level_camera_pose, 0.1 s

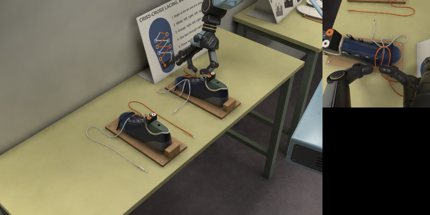R 139 1014 1468, -24 86 -45, -79 10 60, 13, tips 0 -19 158, 30 125 156, 0 17 160, -30 124 157. Base. Camera 1087, -1 63 77, 100 2 0
R535754617476586455421510560013t500500500i500500500m500500500r500500500 B500500500

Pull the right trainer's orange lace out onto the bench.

R535756616472580447417506555013t500500501m500501500
